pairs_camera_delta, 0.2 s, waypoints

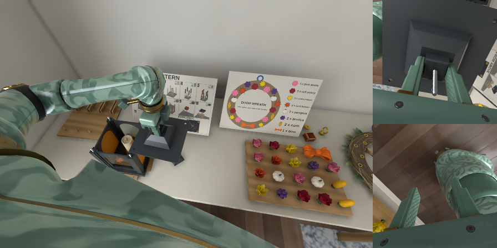R 325 428 427, 1 57 82, -51 71 -48, 48. L -96 16 574, 2 58 81, 23 -79 56, 32. Base. Head 24 55. Camera 754, 0 -57 -82

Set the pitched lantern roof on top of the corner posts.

R: position x=+0 y=-1 z=+0 | L: position x=-45 y=-6 z=+2 rotation rx=-0.1 ry=+0.1 rz=+0.4 grip=-13 | base forward=+0 left=-1 turn_left=+0.0 | head pan=+0.0 tilt=-0.1
